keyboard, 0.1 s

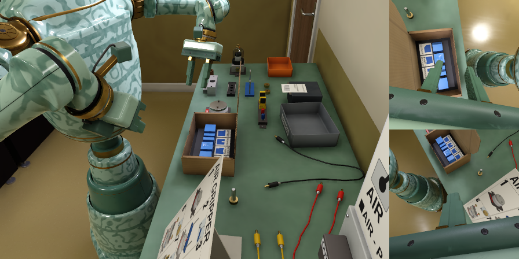R -131 308 454, 28 79 55, 89 0 -46, 0. L -24 403 806, -24 86 -44, -88 0 48, 40. Base. Camera 642, -4 58 81, 100 7 0

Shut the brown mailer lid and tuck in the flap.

B -1 -1 3.3
